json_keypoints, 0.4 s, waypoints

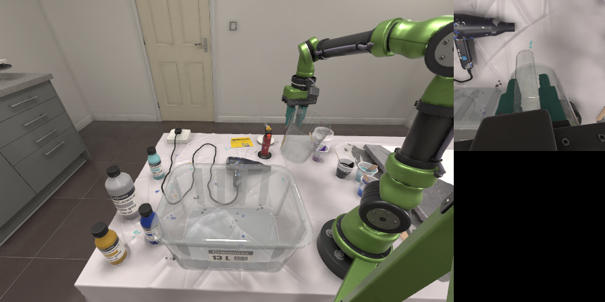R 311 -126 260, 0 0 -100, -54 -84 0, 26. Camera 44 440 562, 59 -55 -59, -68 -73 0
{"arm": {"points": [311.6, -125.9, 379.7, 323.8, -106.2, 259.7, 298.9, -144.9, 259.7]}}

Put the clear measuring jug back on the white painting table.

{"arm": {"points": [291.5, -200.6, 256.1, 276.3, -174.3, 139.6, 263.1, -189.3, 139.6]}}
